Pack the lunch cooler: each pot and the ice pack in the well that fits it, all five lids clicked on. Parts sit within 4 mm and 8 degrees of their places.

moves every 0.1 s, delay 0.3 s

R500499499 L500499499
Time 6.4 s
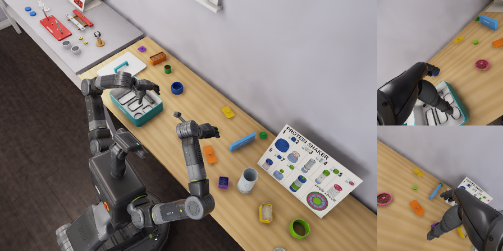C557 R520781413500600500581500559096t515488623i521606624m504606625r487607622l472604602e513770330 L449791481500600500419500441096t515512623i521394624m504394625r487393622l472396602e370786495

hold
Li501500500r500511501l500502501
R499499498 Li502500500m501500500r500542494l502524507
R499499498 Lm502500500r502564467l506554496
Li502500500r503552448l507562468
Lr502523455l504538454
Lr501503476l502512462
Ll500500484
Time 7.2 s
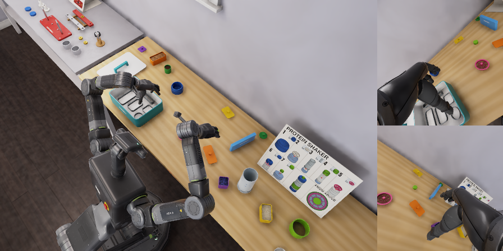C557 R520781413500600500581500558096t515488623i521606624m504606625r487607622l472604602e513770330 L449791481500600500419500441096t515512623i523395624m505394625r488436614l474422609e370786495

Lr500500497l501500495
Lr500500498
Ri501500500r500489501l500498501
Ri502500500m501500500r500458494l502476507 Ll500500499
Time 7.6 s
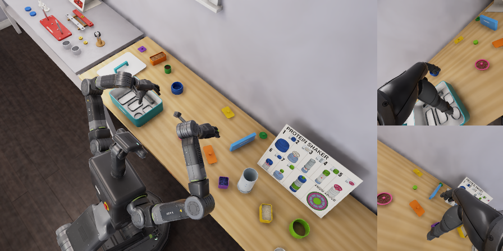C557 R520781413500600500581500558096t515488623i521606624m504606625r487607622l472604602e513770330 L449791481500600500419500441096t515512623i524395624m506394625r490460568l479461562e370786495

Rm502500500r502436467l506446496
Rm502500500r503448447l507438468
Ri501500500r502476456l504462454
Rl502488462
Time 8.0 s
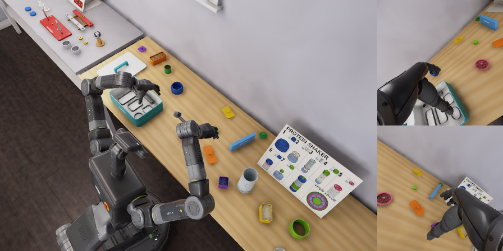C557 R520781413500600500581500558096t515488623i522605624m504606625r487578620l473590608e513770330 L449791481500600500419500441096t515512623i524395624m506394625r490460567l479461560e370786495

Rl500500484
Rr500501495l501500495
R500500499r500500498
Rr500500498e501498499 L500500499e498498500
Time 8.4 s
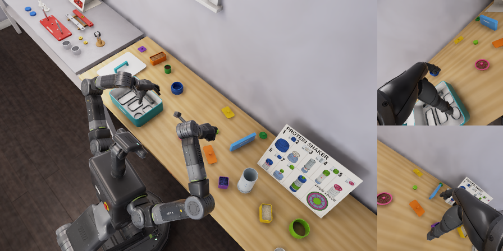C557 R520781413500600500581500558096t515488623i524605624m506606625r490540570l479539562e513770330 L449791481500600500419500441096t515512623i524395624m506394625r490460566l479461560e370786495

R500501499r500500498l500500499e501495497 Le496495500
Rr500500498e500492495 Le493492499
Re500490495 L499500498e492491499
Re500488494 Le491489499
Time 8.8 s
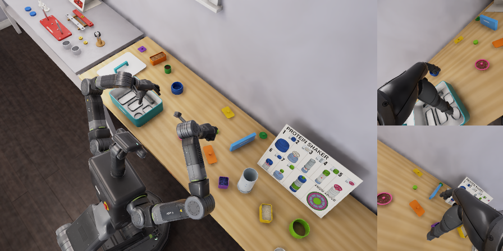C557 R520781413500600500581500558096t515488623i524605624m506606625r490540568l479539560e514769329 L449791481500600500419500441096t515512623i524395624m506394625r490460566l479461560e370786495

Re500486493 L500500499e490487499
Re500486493 Le490486498
Re499485493 Le490485498
R500500499e499485494 Le491485498
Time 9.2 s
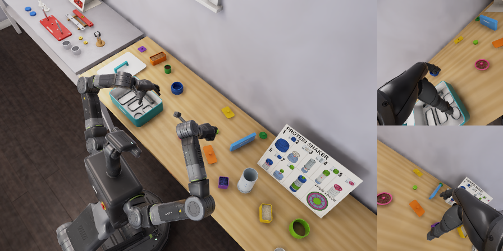C557 R520781413500600500581500559096t515488623i524605624m506606625r490540566l479539559e513765327 L449791481500600500419500442096t515512623i524395624m506394625r490460566l479461560e367782494

Re499485494 Le491485498
Re499486495 L499499499e492486498
R500499498e499487495 L499498498e493487498
R499498498e500489496 Le494489499
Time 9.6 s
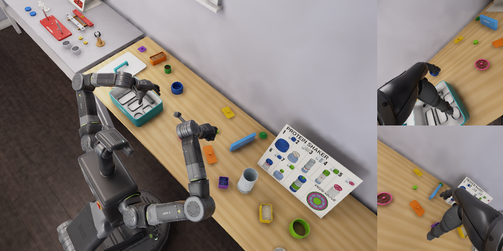C557 R520781413500600500581500559096t515488623i524605624m506606625r490540566l479539559e513759324 L449791481500600500419500441096t515512623i524395624m506394625r490460566l479461560e363776494

Re500491497 Le496491499
L500498499
hold
hold
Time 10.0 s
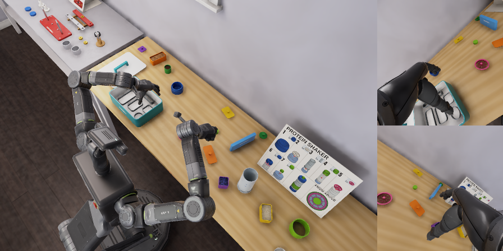C557 R520781413500600500581500558096t515488623i524605624m506606625r490540566l479539559e513753322 L449791481500600500419500442096t515512623i524395624m506394625r490460566l479461560e360771493

R500497499
hold
hold
hold
